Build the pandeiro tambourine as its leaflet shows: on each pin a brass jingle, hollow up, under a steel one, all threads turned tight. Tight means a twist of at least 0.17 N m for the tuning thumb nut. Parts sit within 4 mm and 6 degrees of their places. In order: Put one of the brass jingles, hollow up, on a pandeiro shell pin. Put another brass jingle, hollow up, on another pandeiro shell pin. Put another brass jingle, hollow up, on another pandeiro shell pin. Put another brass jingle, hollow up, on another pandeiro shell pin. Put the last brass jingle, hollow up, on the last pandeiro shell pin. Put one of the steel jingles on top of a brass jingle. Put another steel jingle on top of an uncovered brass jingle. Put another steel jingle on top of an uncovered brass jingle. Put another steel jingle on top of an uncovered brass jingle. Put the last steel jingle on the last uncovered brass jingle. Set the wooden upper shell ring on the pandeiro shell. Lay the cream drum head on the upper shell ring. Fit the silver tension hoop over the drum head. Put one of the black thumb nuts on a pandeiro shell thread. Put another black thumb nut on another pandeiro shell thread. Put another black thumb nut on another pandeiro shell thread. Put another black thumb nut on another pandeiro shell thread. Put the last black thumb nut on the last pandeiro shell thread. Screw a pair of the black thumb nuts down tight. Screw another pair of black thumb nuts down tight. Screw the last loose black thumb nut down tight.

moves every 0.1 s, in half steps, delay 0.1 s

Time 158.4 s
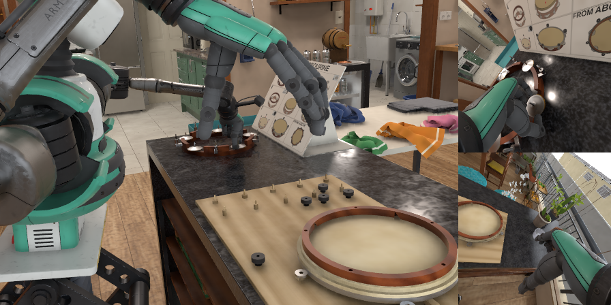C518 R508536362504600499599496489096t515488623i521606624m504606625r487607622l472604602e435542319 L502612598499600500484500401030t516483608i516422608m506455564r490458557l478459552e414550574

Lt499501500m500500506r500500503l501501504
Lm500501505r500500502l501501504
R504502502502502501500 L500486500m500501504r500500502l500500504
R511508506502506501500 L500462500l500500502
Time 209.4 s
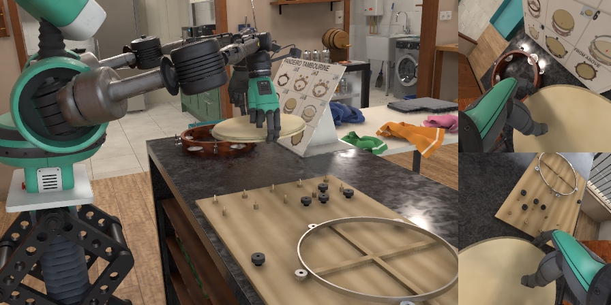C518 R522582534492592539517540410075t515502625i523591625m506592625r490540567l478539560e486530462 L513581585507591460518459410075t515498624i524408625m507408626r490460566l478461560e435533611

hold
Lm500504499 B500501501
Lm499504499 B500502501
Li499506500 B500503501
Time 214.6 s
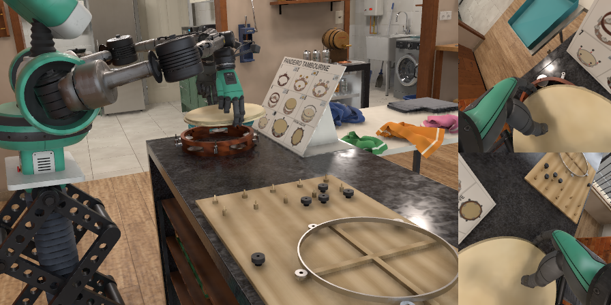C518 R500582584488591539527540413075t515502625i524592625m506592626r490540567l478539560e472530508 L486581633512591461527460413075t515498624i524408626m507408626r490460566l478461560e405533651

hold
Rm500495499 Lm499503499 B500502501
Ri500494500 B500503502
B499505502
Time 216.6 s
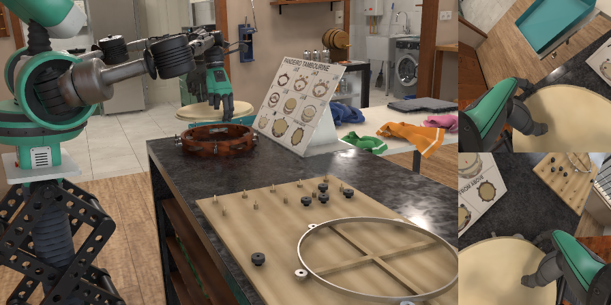C518 R492582600487592538530540413075t515502625i523592625m506592626r490540567l478539560e466530523 L476581649513591462530459414075t515498624i524408625m507408625r490460566l478461560e395533664

Rm501495499 B500507503
B499508503
hold
Rm500496500 Li500506501
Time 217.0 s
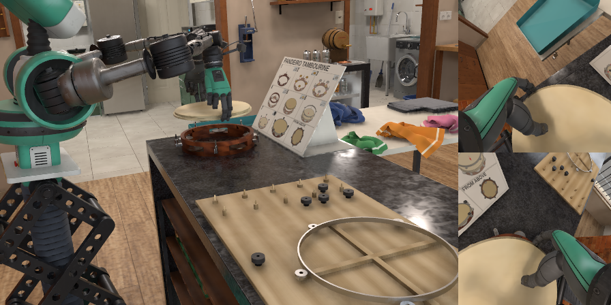C518 R490582603486592538530540414074t515502625i524591625m507591625r490540567l478539560e465530526 L474581652513591462531459414075t515498624i524408625m507408625r490460566l478461560e393533666

hold
Lm499504500
Rm499497500 Li499506501
Ri500496501
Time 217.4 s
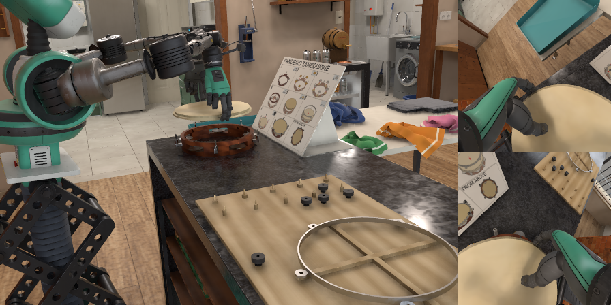C518 R490582602486591538530540414074t515502625i524591625m507591625r490540567l478539560e465530526 L474581651513592462531460414075t515498624i524408626m506408625r490460566l479461560e392533666

hold
Rm500497500
Li500506500
hold
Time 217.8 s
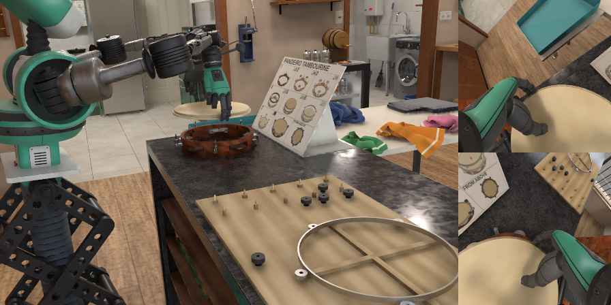C518 R490582603487592538530540414075t515502625i524592626m506592625r490540567l478539560e465530526 L474581652513591462531459414075t515498624i523408626m506408625r490460566l479461560e392533666

Lm501503501
hold
Ri499494500
hold
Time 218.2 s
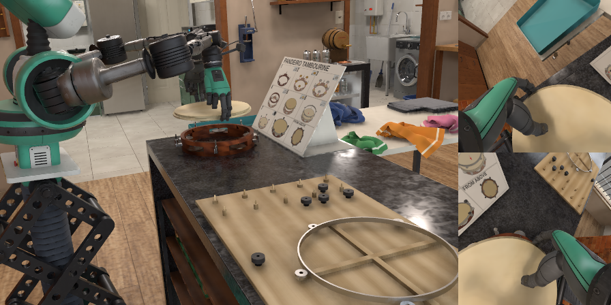C518 R490582603486592538530540414075t515502625i524592626m506592625r490540567l478539560e465530526 L474581652513591462531460414075t515498624i524408626m506408626r490460566l478461560e392533666

hold
hold
R501510499 L505510487m500504499
R506522492501500501500 L509522480
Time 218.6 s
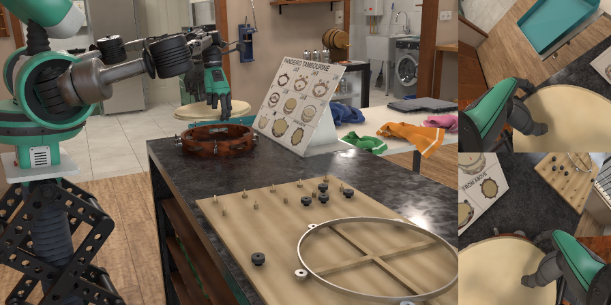C518 R490582603487591538530540414075t515502625i523592625m506592625r490540567l478539560e465530526 L474581652513591462531460414075t515498624i524408626m507408626r490460566l478461560e392533666

R512534483m501496501 L514534474i499506500
R515540481500498503500 L517540471499500501500
R512534483 L514534474m500503500
R507524490501500501500i500494501 L511524479
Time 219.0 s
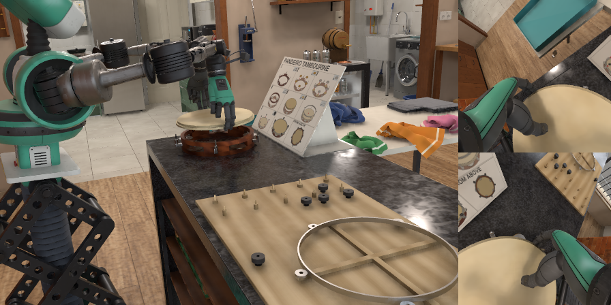C518 R493590598485592537530540413075t515502625i523592625m507592626r490540567l478539560e466533523 L476588647512592462532460414075t515498624i523409625m506409625r490460566l478461560e395537664

R503512497
Rm500495500 L502504493
Ri500494500m499495499
hold
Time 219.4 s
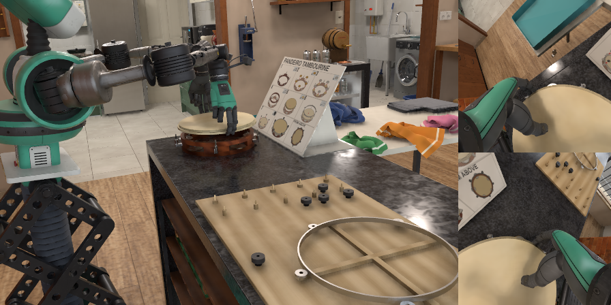C518 R494592597485592537530540413075t515502625i524592626m507592626r490540567l478539560e466535522 L477591646513592462532460414075t515498624i523408625m506408625r490460566l478461560e397538662

hold
hold
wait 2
R496512504 L499512496
R497526503 L499526496i500505501
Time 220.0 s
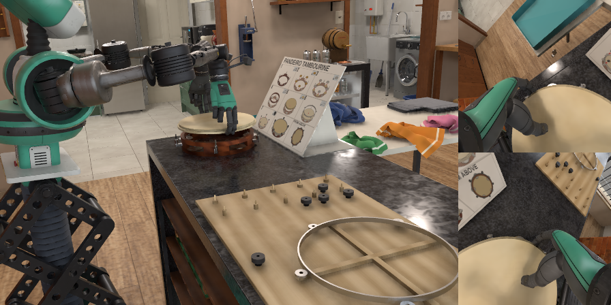C518 R494592597485592537530540413075t515502625i524591625m506591625r490540567l478539560e466535522 L477591646513592462532460414075t515498624i523408625m506408625r490460566l479461560e397538662

R499532501i499496501m500497500 L499530499
R499528501 L499528499
R499520501 L499520499
R499514501i500496500 L499514499
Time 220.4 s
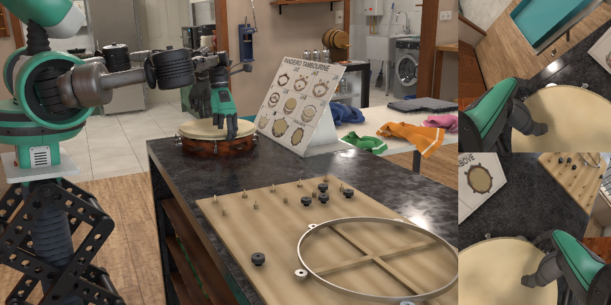C518 R494598597485591537530540413074t515502625i523591626m506591625r490540567l478539560e466537521 L477596646513592462532460414074t515498624i524409626m506409625r490460566l479461560e397541663

R499510501 L500510497
R500510503 L499512496i500504500m499501501
R500514503i500497500m501498500 L499514496
R498516504m501499500 L500516497
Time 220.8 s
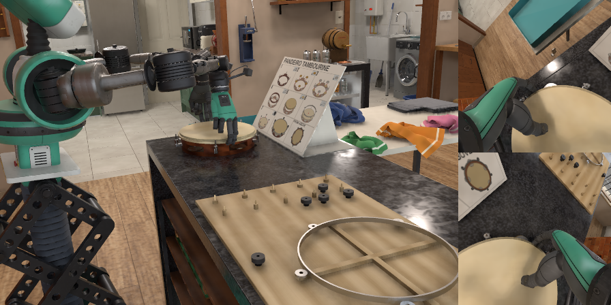C518 R494601597485591538530541414074t515502625i524591625m506591625r490540567l478539560e467539521 L477599646513592462532460414074t515498624i524409626m506409625r490460566l478461560e397542663

R497510503i500498500 L502510496i500503500m500501500
L502504496
hold
hold
